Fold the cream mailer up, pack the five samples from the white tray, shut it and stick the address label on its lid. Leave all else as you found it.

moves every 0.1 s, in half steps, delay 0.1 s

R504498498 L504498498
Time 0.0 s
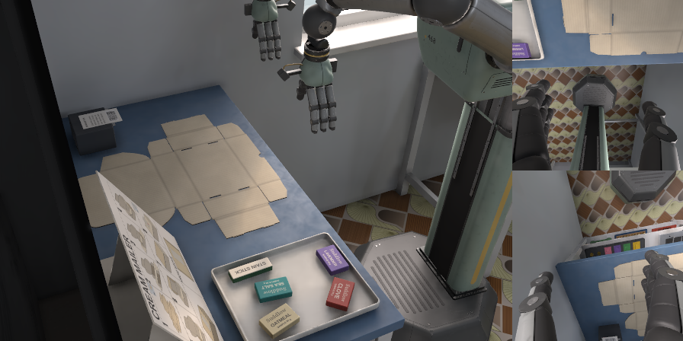C538 R509696653499600500530500405126t500425645i523574647m500574647r477574647e568594691 L537691553499600500470500595126t500576645i523426647m500426647r477426647e586597499

B504502501
B515508504
B527515506
B534519508
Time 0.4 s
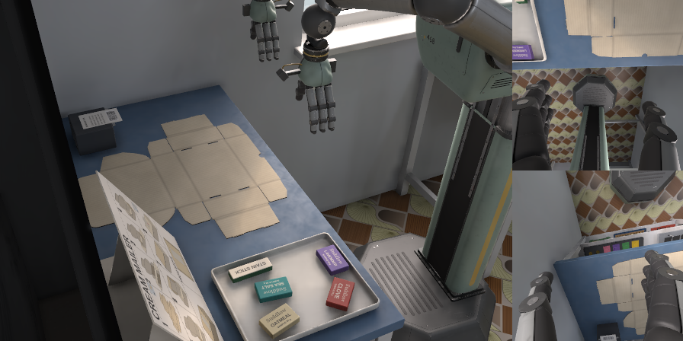C538 R505696647499600499531500405126t500425645i523574647m500574647r477574647e562594685 L534690548499600500469500595126t500576645i523426647m500426647r477426647e582597494

B533518508
B525514506
B511506503
hold
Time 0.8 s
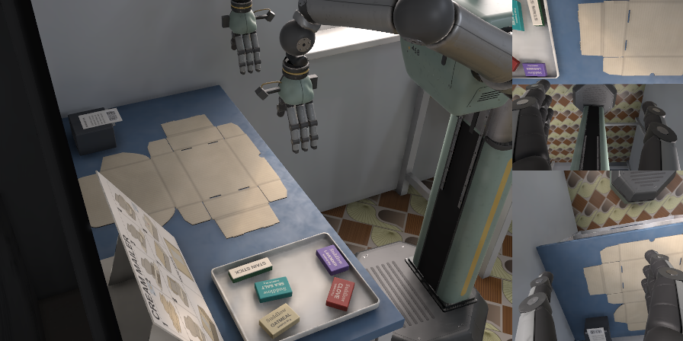C538 R493696633500600501533501406126t500425645i523574647m500574647r477574647e553594675 L523692534500600501467499594126t500576645i523426647m500426647r477426647e575597483

R514494513
hold
hold
L492506489
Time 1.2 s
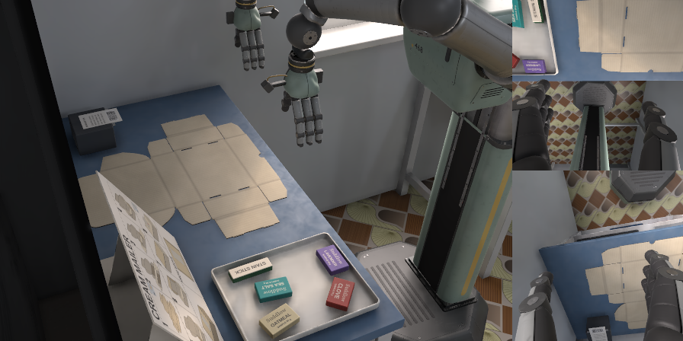C538 R495696636499600499533500406126t500425645i523574647m500574647r477574647e553594675 L526691537499600500467500595126t500576645i523426647m500426647r477426647e575597484

hold
hold
hold
hold
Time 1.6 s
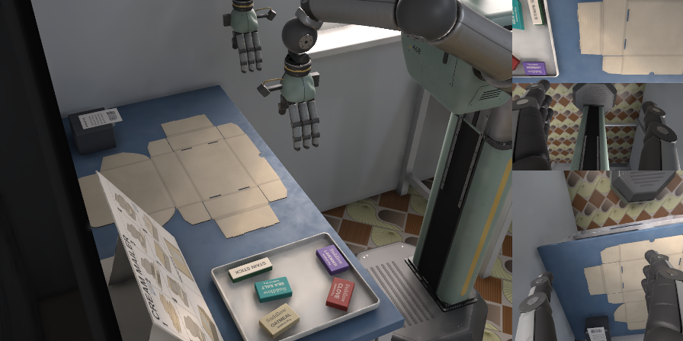C538 R495696635499600500533500406126t500425645i523574647m500574647r477574647e553594675 L525691537500600500467500594126t500576645i523426647m500426647r477426647e575597484

hold
R501498497
R498496501
R499494507498502501500
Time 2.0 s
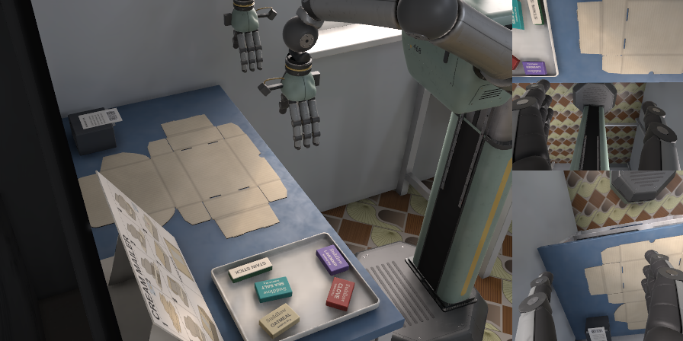C538 R494696635499600500533500406126t500425645i523574647m500574647r477574647e553594675 L525691536500600500467500594126t500576645i523426647m500426647r477426647e575597484

R499492514495502503500
R498490522495502503500
R497490524493504504500
R496490525492504502500
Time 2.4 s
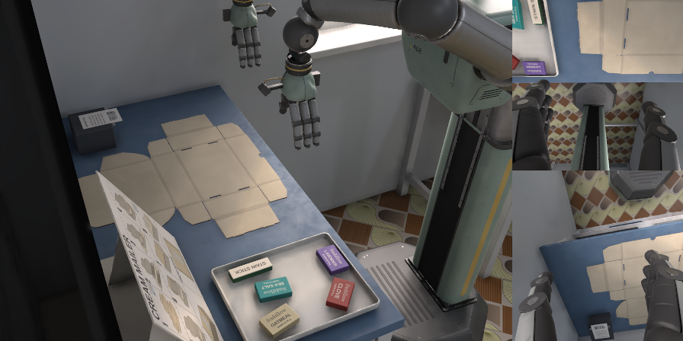C538 R493694640497600496531497405126t500425645i523574647m500574647r477574647e556595680 L525691537500600500467500594126t500576645i523426647m500426647r477426647e575597484

R496490530490504503500
R495492532489504504500
R497494536489504504500e523518530
R497494536487504505500e525518530
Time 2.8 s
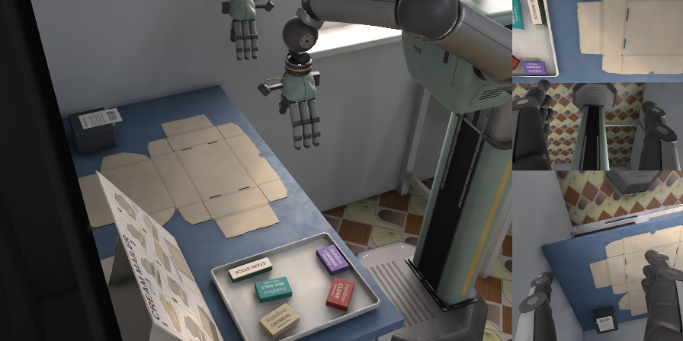C538 R492693647495599487529489405126t500425645i523574647m500574647r477574647e561599687 L525691537500600500467500594126t500576645i523426647m500426647r477426647e575597484

R499498535485504506500
R499502532482502505500
R498506530481500506500
R498512526481500506500
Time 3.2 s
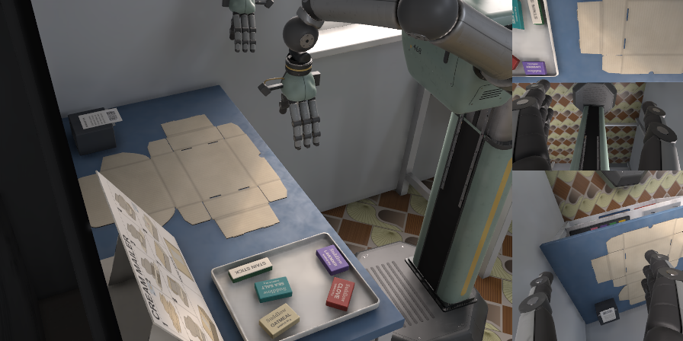C538 R490693654491596474528478407126t500425645i523574647m500574647r477574647e568608696 L525691537500600500467500594126t500576645i523426647m500426647r477426647e575597484

R502518520478500505500
R502524512478498505500
R501528506478494505500e513564527
R503534496476492506500e504572520
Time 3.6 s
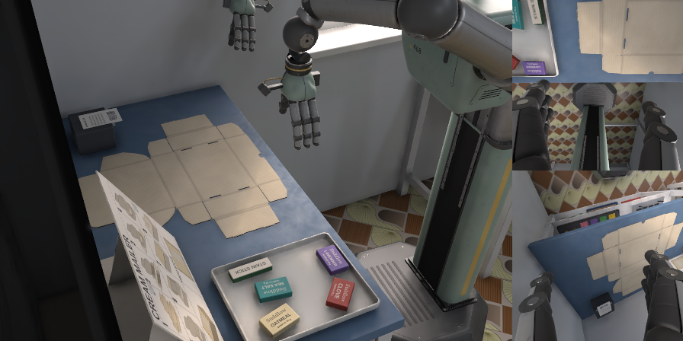C538 R490698657488590458531463412126t500425645i523574647m500574647r477574647e573620703 L525691537500600500467500594126t500576645i523426647m500426647r477426647e575597484

R503540485475492504500e499574514
R502542474476490506500e497576511
R501542461476486506500e488576502
R501540447478482505500e477578495
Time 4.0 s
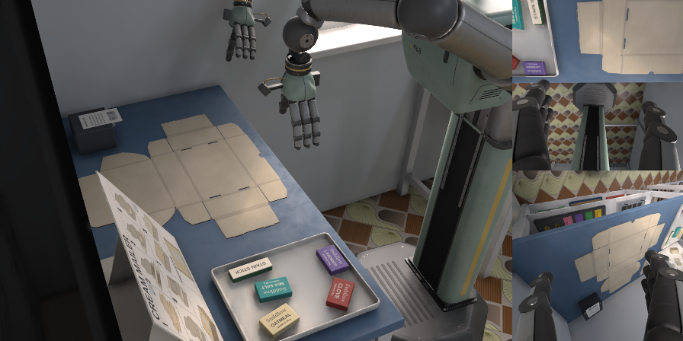C538 R489707652488580441539449424126t500425645i523574647m500574647r477574647e572636706 L525691537500600500467500594126t500576645i523426647m500426647r477426647e575597484

R500544436478480505500e469580489
R496538422477478508500e464578481
R492530406476472511500e451572469
R495528403481470511500e445564462
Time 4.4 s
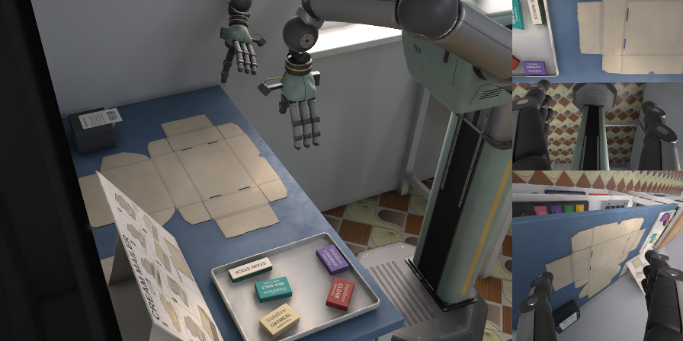C538 R488716635497568427554440441126t500425645i523574647m500574647r477574647e565652702 L525691537500600500467500594126t500576645i523426647m500426647r477426647e575597484

R492516397483470514500e443550458
R494510389483468514500e438542449
R494502385485466515500e433532441
R495496387489466517500e432522437
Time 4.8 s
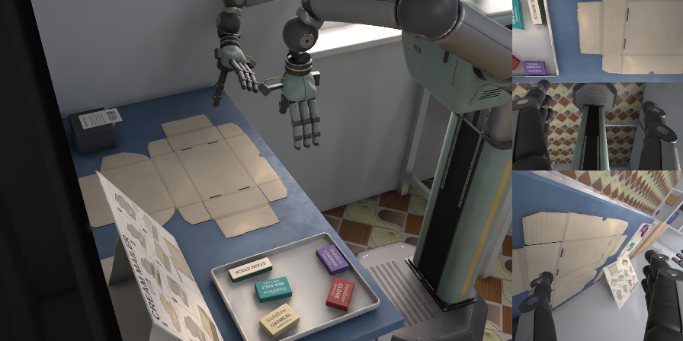C538 R486719612509559419572440465126t500425645i523574647m500574647r477574647e551660691 L525691537500600500467500594126t500576645i523426647m500426647r477426647e575597484

R499488389490464519500e432508434
R500482391493462520500e431492428
R498476396496464523500e433482427
R498470401497464524500e438474424
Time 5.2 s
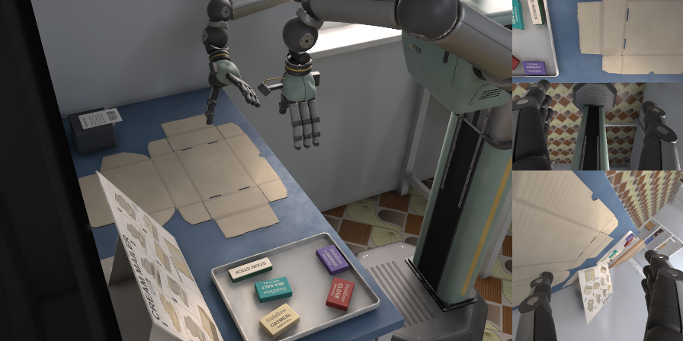C538 R485716588523556421587451490126t500425645i523574647m500574647r477574647e537660677 L525691537500600500467500594126t500576645i523426647m500426647r477426647e575597484

R501468410500464525500e443464424
R502466419503464526500e446454422
R499466428505464527500e451446418
R499470435508464527500e459438416
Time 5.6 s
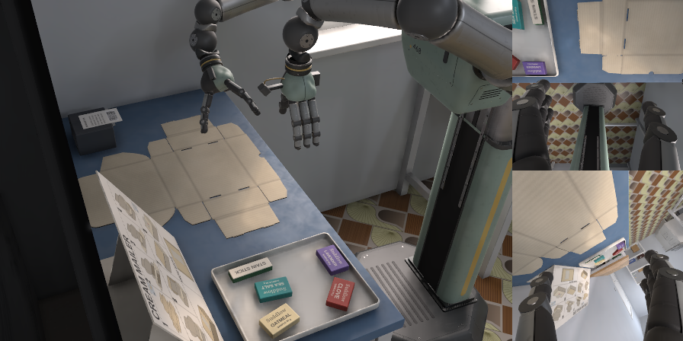C538 R485709571533563429594468515126t500425645i523574647m500574647r477574647e526650661 L525691537500600500467500594126t500576645i523426647m500426647r477426647e575597484

R497478445513466527500e463436415
R497488456519468526500e471434413
R495500471522472524500e478438418
R491506484524476523500e486448424
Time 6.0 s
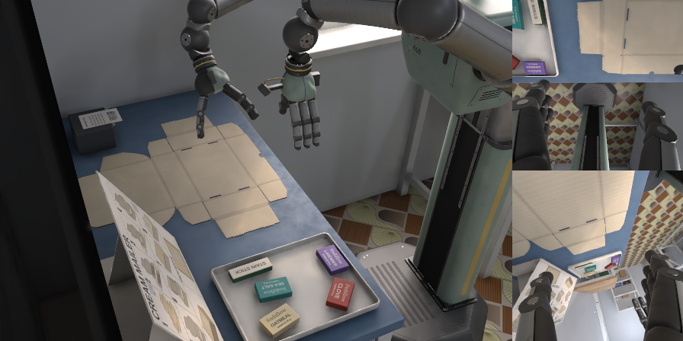C538 R484708561535577446592483535126t500425645i523574647m500574647r477574647e520636644 L525691536500600500467500594126t500576645i523426647m500426647r477426647e575597484

R488512495526480522500e493452424
R487516505527484520500e498458426
R482512512527484520500e500462434
R479508516526486518500e503468435
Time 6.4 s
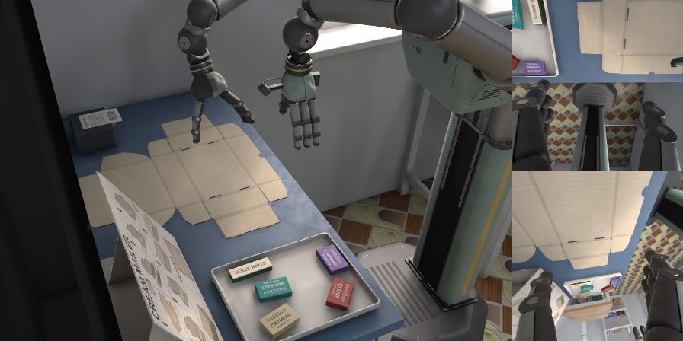C538 R480711562529589465589488544126t500425645i523574647m500574647r477574647e520629634 L525691537500600500467500594126t500576645i523426647m500426647r477426647e575597484

R476504518525488516500e505472438
R475498521523490517500e507472442
R475492521521492518500e507476451
R475486521520492516500e509478454
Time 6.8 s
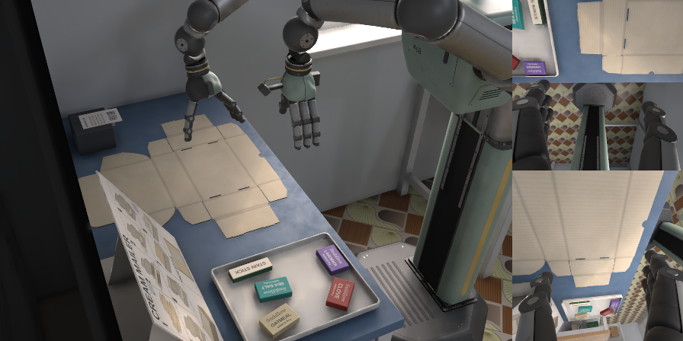C538 R473711567519597485586491551126t500425645i523574647m500574647r477574647e521620620 L525691536500600500467500594126t500576645i523426647m500426647r477426647e575597484

R477484520518492515500e508482457
R476482518517494514500e510484460
R481484515513496511500e508488464
R483484511510496510500
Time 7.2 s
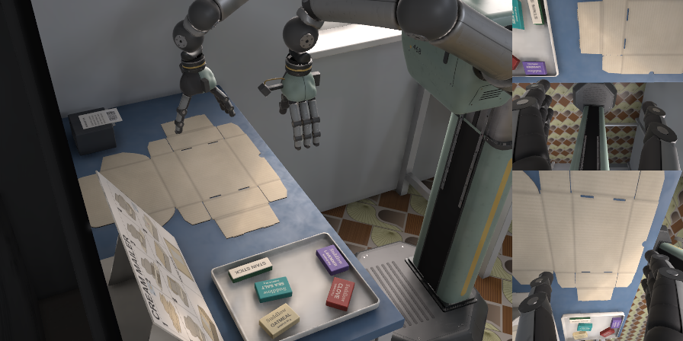C538 R467708571510600497584493554126t500425645i523574647m500574647r477574647e523615614 L525691536500600500467500594126t500576645i523426647m500426647r477426647e575597484

R488486511509496509500
R491488509507498505500
R496492505504498503500
hold
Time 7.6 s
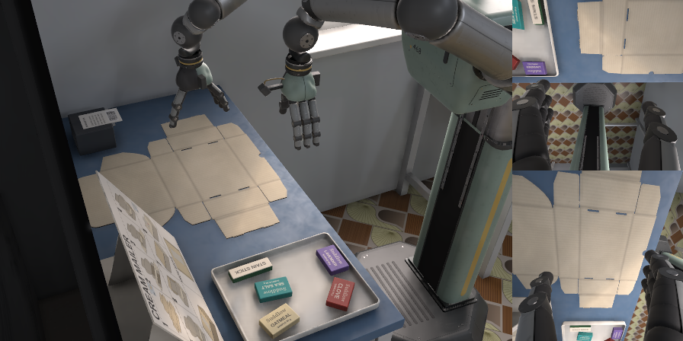C538 R465706573505600503583494556126t500425645i523574647m500574647r477574647e524614611 L525691536500600500467500594126t500576645i523426647m500426647r477426647e575597484

R503498501501500502500
hold
hold
hold
hold
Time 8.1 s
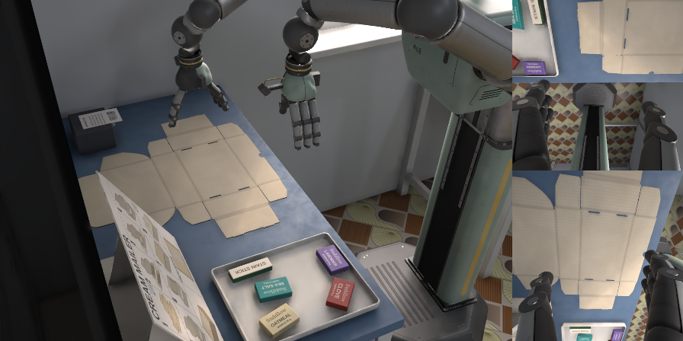C538 R464706573505600503583494556126t500425645i523574647m500574647r477574647e524614611 L525691536500600500467500594126t500576645i523426647m500426647r477426647e575597484

R504498500
R507496501
hold
R504498500
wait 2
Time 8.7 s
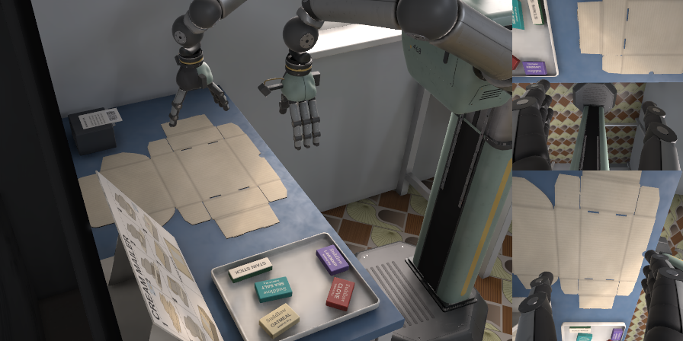C538 R465706573505600503583494555126t500425645i523574647m500574647r477574647e524613611 L525691536500600500467500594126t500576645i523426647m500426647r477426647e575597484

B503500497
B512498489
B523495478
B533492468
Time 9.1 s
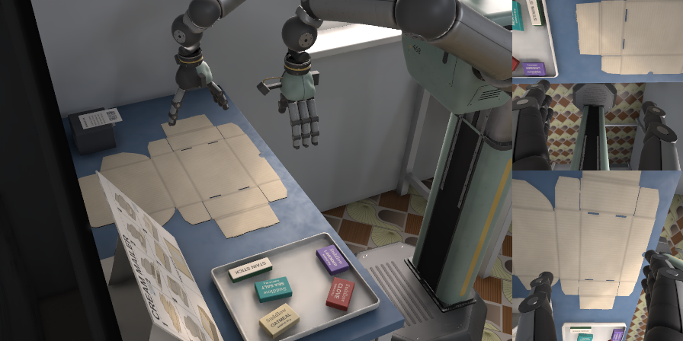C538 R463705576504600503584495554126t500425645i523574647m500574647r477574647e521614614 L522691538499600500469499595126t500576645i523426647m500426647r477426647e567597486

B539491463
B540490462
B537491464
B528493472
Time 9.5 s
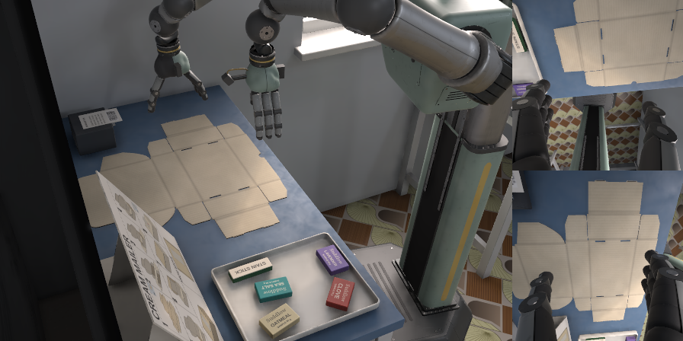C538 R445707595506600502590494544126t500425645i523574647m500574647r477574647e509613627 L500692551500600500480500598126t500576645i523426647m500426647r477426647e541597493

B516496483
hold
hold
hold
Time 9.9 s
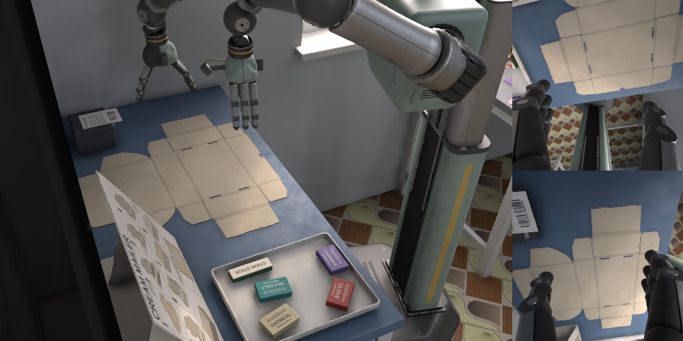C538 R441706603505600502591494540126t500425645i523574647m500574647r477574647e506613631 L494691557500600500484500599126t500576645i523426647m500426647r477426647e534597496

hold
hold
hold
hold
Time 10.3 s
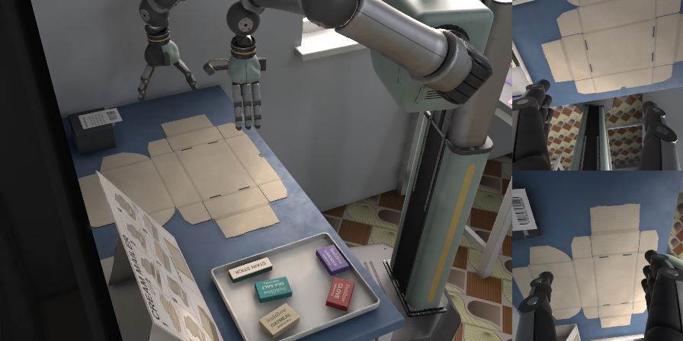C538 R441706602505600502591494540126t500425645i523574647m500574647r477574647e506613630 L494691556500600500484500599126t500576645i523426647m500426647r477426647e534597496

hold
hold
hold
R502498499 L502500499
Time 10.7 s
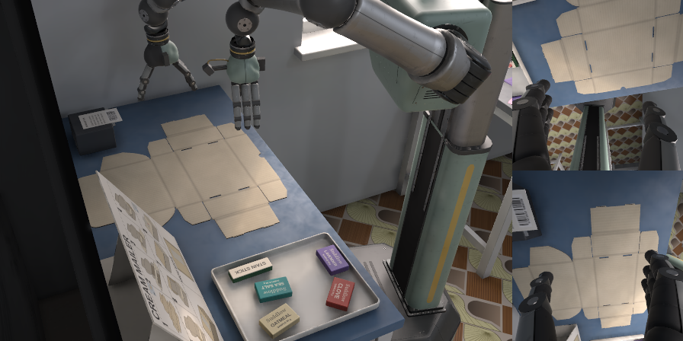C538 R441706603505600502591494540126t500425645i523574647m500574647r477574647e506613630 L494691556500600500484500599126t500576645i523426647m500426647r477426647e534597496

L502504499
Re500512491 L502512499e497514504
Re501516490 L502518499e499524503
R504496500e503518489 L504522500e499530503
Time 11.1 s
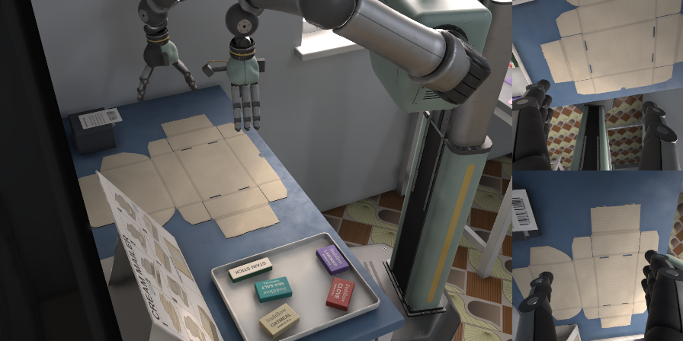C538 R441706602505600502591494540126t500425645i523574647m500574647r477574647e506614630 L494693556500600500484500599126t500576645i523426647m500426647r477426647e534598496

Re504520486 L504526500e499532503
Re506522485 L502532499e499538503
Re505526484 L502536499e499540503
Re506526481 L502538499e498542501
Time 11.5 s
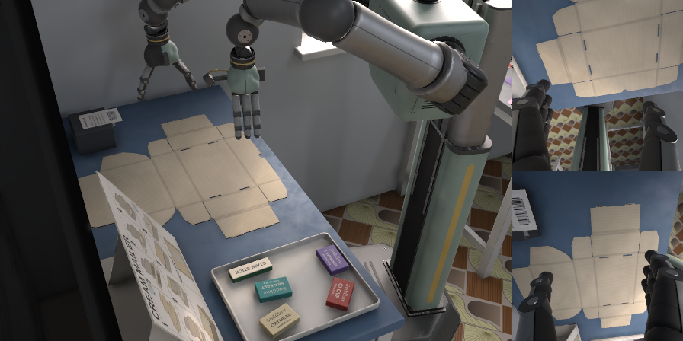C538 R441706603505600502591494540126t500425645i523574647m500574647r477574647e508618629 L494700556500600500484500599126t500576645i523426647m500426647r477426647e534607496

Re506528481 L502538499e496544502
Re506528481 L502538499e498542501
Re506530478 L504538498e499542503
Re506528478 L504534500e499540503
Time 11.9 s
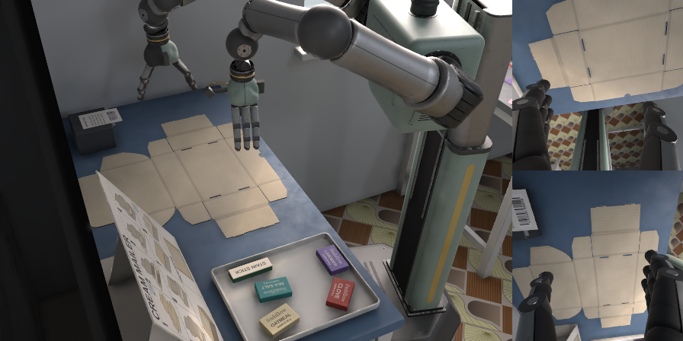C538 R441706603505600502591494540126t500425645i523574647m500574647r477574647e510623626 L494709556500600500484500599126t500576645i523426647m500426647r477426647e534616496

Re505526479 L503530501e498536501
Re503524480 L502526499e496528502
Re502522483 L502522499e496524502
R503500501 L502514499e499518503
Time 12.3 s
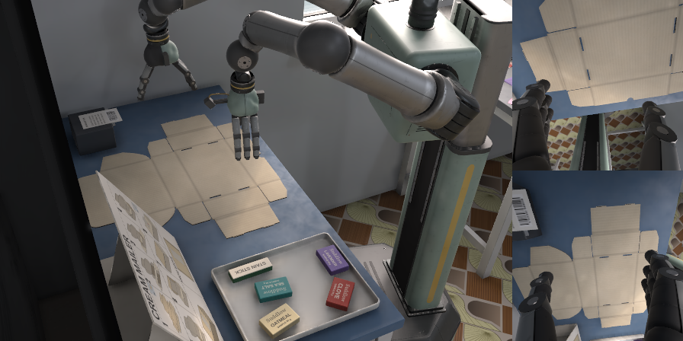C538 R441706603505600502591494540126t500425645i523574647m500574647r477574647e511626624 L494716556500600500484500599126t500576645i523426647m500426647r477426647e534622496

L503506501
hold
hold
hold
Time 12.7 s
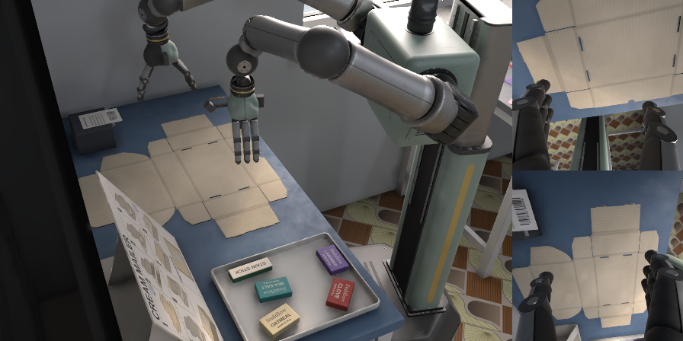C538 R441706603505600502591494540126t500425645i523574647m500574647r477574647e512627623 L494717556500600500484500599126t500576645i523426647m500426647r477426647e534623496

hold
hold
R493536492t500503500i500497500m500497500r500497500 L494508476500472500500t500496500i500504500m500504500r500504500
R485574485t500507500i500493500m500493500r500493500 L484518454499442498500t500493500i500507500m500507500r500507500
R481590481t500510500i500490500m500490500r500490500 L476524447499430498500t500490500i500510500m500510500r500510500
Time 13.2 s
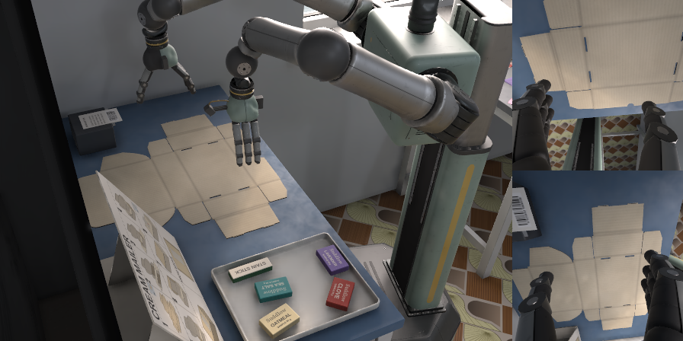C538 R439714601506600502591494540125t500428645i523570647m500570647r477570647e509633622 L492719551500600500463500593125t500572645i523430647m500430647r477430647e533625493

R479584482t500511500i500490500m500490500r500490500 L475522450499432498500t500489500i500510500m500510500r500510500e496518480
R480584484499498503500t500509500i500490500m500490500r500490500 L475520454499432498500t500490500i500511500m500511500r500511500e498510488
R483578486t500507500i500489500m500489500r500489500e481578469 L475518459499432498500t500492500i500511500m500511500r500511500e494516489
R492546493t500506500i500489500m500489500r500489500e489556476 L471520463499432498500t500494500i500511500m500511500r500511500
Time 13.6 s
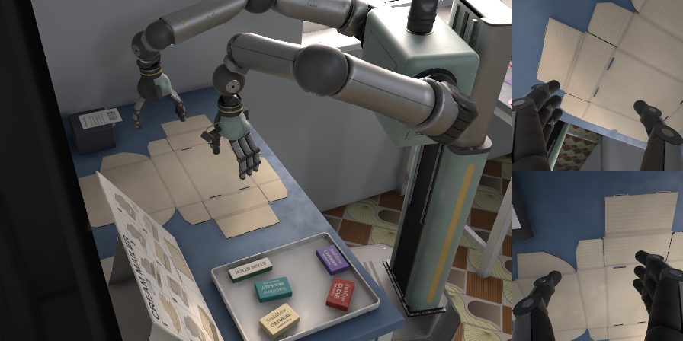C538 R434732598505600502591494541101t500439646i523558647m500558647r477558647e505647617 L486724541502600500422502563100t500561646i523443647m500443647r477443647e533629488

R500518496t500506499i500489499m500489499r500489499e497526486 L466522462497430499500t500494500i500511500m500511500r500511500
Rt500507499i500490499m500490499r500490499e499510494 L464522463497432499500t500494500i500510500m500510500r500510500
Rt500507499i500496500m500496500r500496500 L463522466499432498500t500493499i500504500m500504500r500504500e487526505
Rt500508499i500497500m500497500r500497500 L457522467499430498500t500492499i500503500m500503500r500503500e487520514
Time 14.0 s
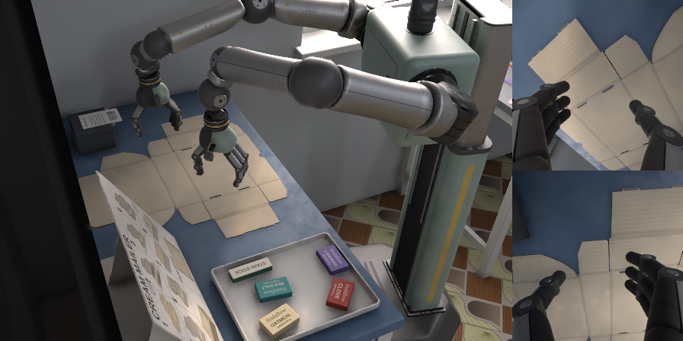C538 R433735597505600502591495541083t500446645i523546646m500546646r477546646e504649616 L478729533504600501401504515083t500555646i523454647m500454647r477454647e531635487

Rt500504500 L452520467499430498500t500496500i500500499m500500499r500500499e483526519
Rt500506501i500494500m500494500r500494500 L448520467499432498500t500495501i500506500m500506500r500506500
Rt500500501i500499500m500499500r500499500 L451520468497436499500t500501500i500501500m500501500r500501500
Rt500503500 L471512480498460501500t500497499
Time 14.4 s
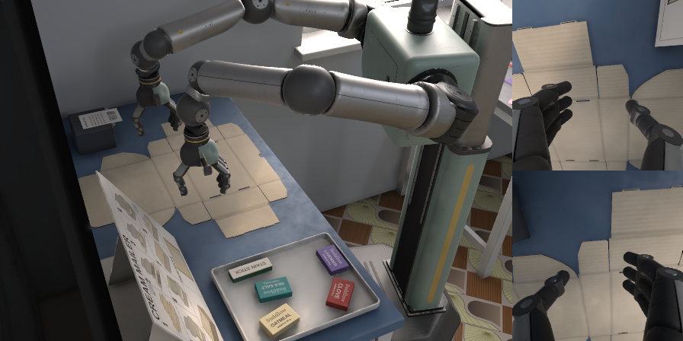C538 R433735597505600502591495541074t500451645i523543646m500543646r477543646e504649616 L467734526505600502407506465075t500550646i523457647m500457647r477457647e527641490

Rt500504499i500499500m500499500r500499500 L492502493t500496499i500501500m500501500r500501500
Rt500514499i500494500m500494500r500494500 Lt500485499i500507500m500507500r500507500
Rt500502500i500501500m500501500r500501500 L503498501500500500500t500498500i500499500m500499500r500499500
Ri500502500m500502500r500502500 Li500498500
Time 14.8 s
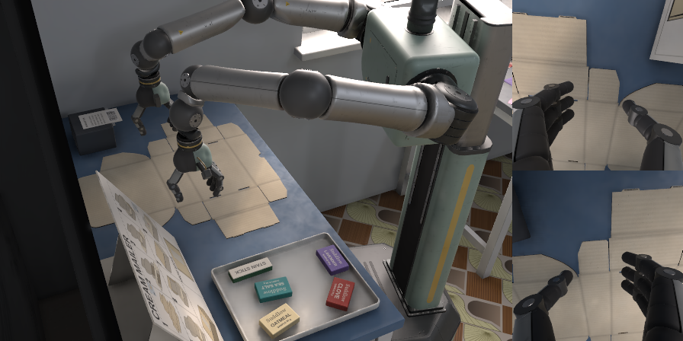C538 R433734597505600502591495541065t500458645i523541646m500541646r477541646e504649616 L465734525505600502409505459064t500542645i523460647m500460647r477460647e527642490

Rt500496500 Lt500504500m500496500r500496500
hold
L504498500
R506498503
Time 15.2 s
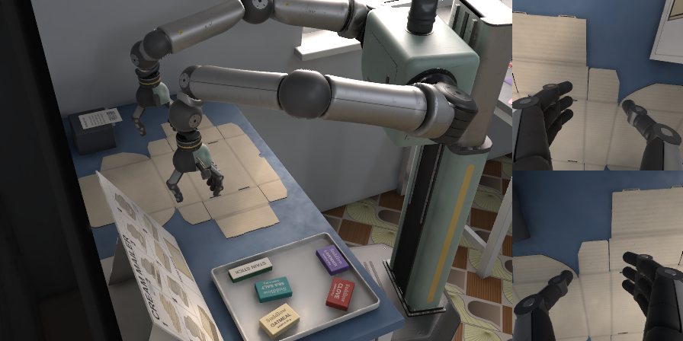C538 R433735597505600502591495541072t500454645i523544646m500544646r477544646e504649616 L465735525505600502409506459071t500546645i523456647m500456647r477456647e527642490

hold
L503498501
hold
hold
R502536495 L497536495
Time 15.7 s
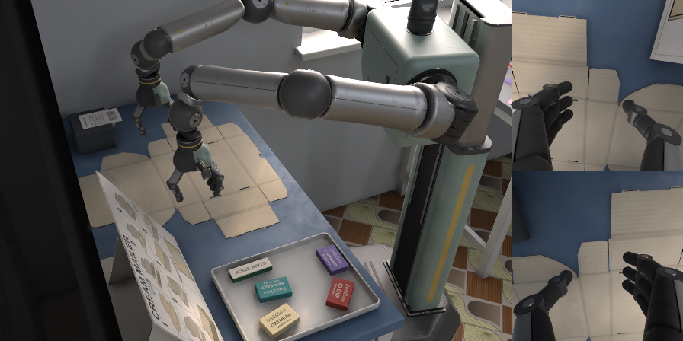C538 R433735597505600502591495541072t500454645i523544646m500544646r477544646e504649617 L465735525505600502409506459072t500546645i523456647m500456647r477456647e527642490

R497570490 L492570489
R496566493 L493566490
R498534496 L498534496
R504518500 L504518500
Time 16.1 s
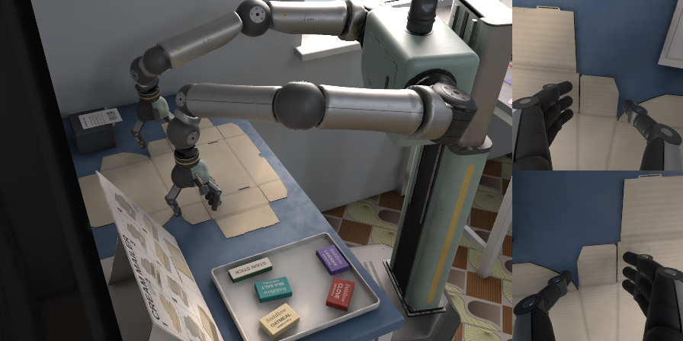C538 R431747596505600502591494541072t500454645i523544646m500544646r477544646e503658613 L464747523505600502409506459072t500546645i523456647m500456647r477456647e524650491

R508516502 L505514502
L503510501
R505504502
L502502499
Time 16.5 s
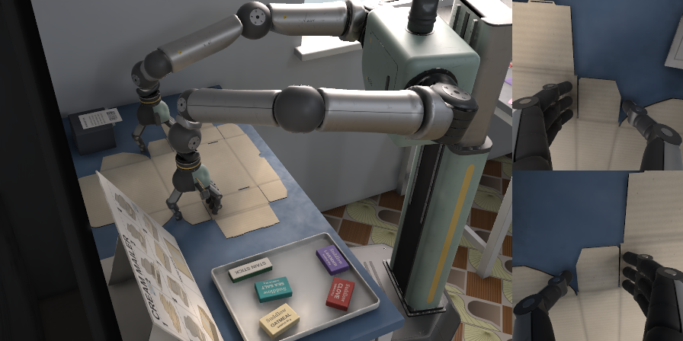C538 R432749596504600502591495541072t500454645i523544646m500544646r477544646e503659614 L464749523505600502409505459071t500545645i523456647m500456647r477456647e524651491

hold
hold
L502508499t500501500
L503514501
Rt500499500
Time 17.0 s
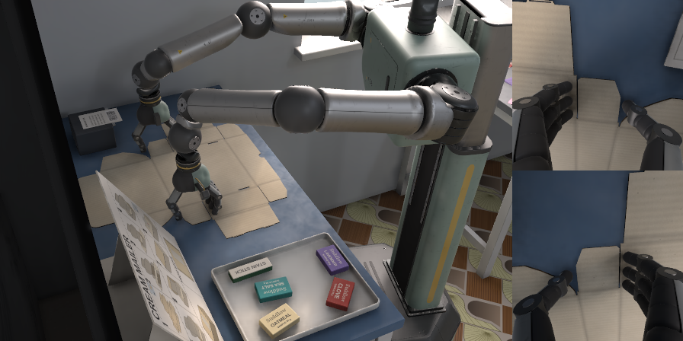C538 R432749596504600502591496541072t500454645i523544646m500544646r477544646e503659614 L464749523504600502409504459071t500545644i523456647m500456647r477456647e524651490

Lt500502501
Li500499500m500499500r500499500
Lt500503501
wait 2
R507502508 L507508501
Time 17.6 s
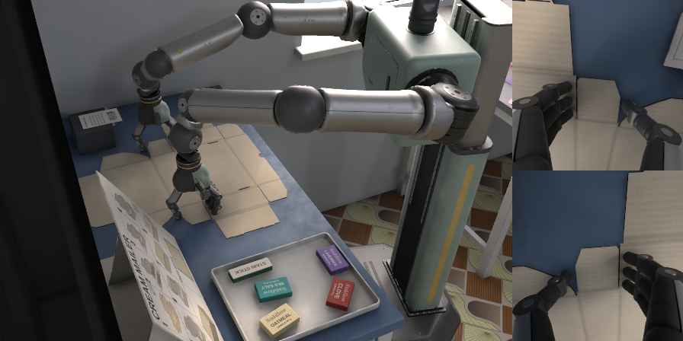C538 R432749596504600502591495541073t500454645i523544646m500544646r477544646e503660614 L464749523504600502409504459071t500545645i523456646m500456646r477456647e524651490

R512504514e500502512 L514504504t500504501
R521504518t500501501e495500528 L523502508
R534504520e496492543 L532502512
R538504520t500503501 L535504515t500498500
